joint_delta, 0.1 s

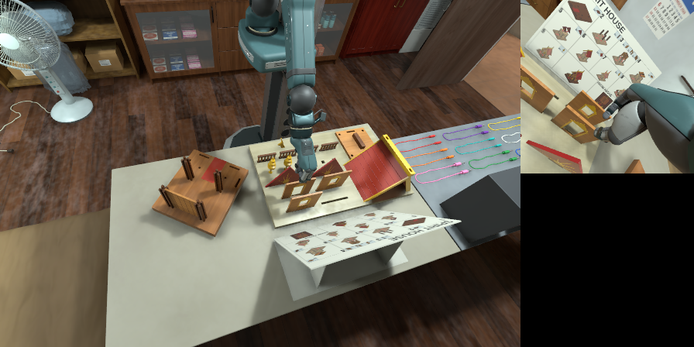R joints -80 48 85 9 -5, 160 669 966, 6 0 -100, 9 100 1, 12, tips 15 28 125, 15 65 126, 6 44 74. Torso joints 708. Base. Camera 463 990 1588, -25 -49 -84, -94 34 8

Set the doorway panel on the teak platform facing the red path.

R488511498494498499t500500500i500500500m500500500 B500500500
